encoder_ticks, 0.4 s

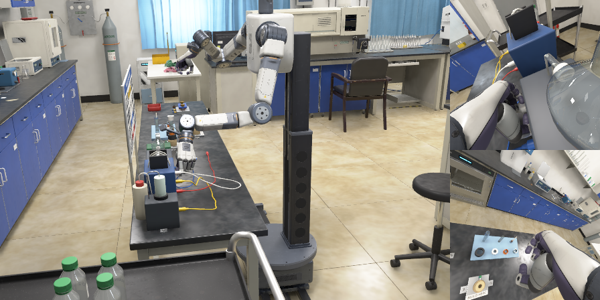R joints 31 54 -30 138 32 -115 78, 436 -288 334, 0 0 -100, 84 -55 0, 12, tips 17 28 107, 18 66 108, 6 44 74, -10 40 66, -21 39 60. L joints 12 16 -1 78 -23 -79 101, 534 452 40, 26 3 -96, 9 -100 -1, 12, tips 17 -27 106, 17 -67 108, 6 -43 73, -10 -40 62, -21 -40 58. Torso joints 908. Base. Camera 584 2206 725, -13 -94 -32, -99 15 -3
2405,2657,1712,3623,2415,741,2933,12,17,28,107,18,66,108,6,44,74,-10,40,66,-21,39,60,2187,2232,2040,2930,1788,1146,3198,12,17,-27,106,17,-67,108,6,-43,73,-10,-40,62,-21,-40,58,908,0,0,2048

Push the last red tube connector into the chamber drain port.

2404,2658,1713,3624,2415,740,2933,12,17,28,107,18,66,108,7,44,74,-10,40,65,-21,39,59,2166,2236,2048,2975,1794,1124,3186,13,17,-27,106,17,-66,108,6,-44,74,-10,-40,65,-21,-40,59,908,0,0,2048
